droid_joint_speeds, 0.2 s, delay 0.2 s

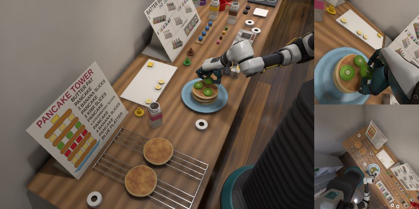R joints -18 33 125 0 -81 57, 344 -387 949, 1 0 -100, 77 -64 1, 22, tips 17 20 107, 17 71 108, 6 44 72, -10 41 64, -21 39 58. Torso joints 455. Base. Camera 677 353 1760, -8 -63 -77, -98 18 -4

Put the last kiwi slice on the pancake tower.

[0.00, -0.03, 0.03, -0.03, -0.02, -0.02, 0.78, 0.000, 0.000, 0.000, 0.000, 0.000, 0.000, 0.000, 0.000, 0.000, 0.000, 0.000, 0.000, 0.000, 0.000, 0.000, 0.000, 0.005, 0.001, -0.01]
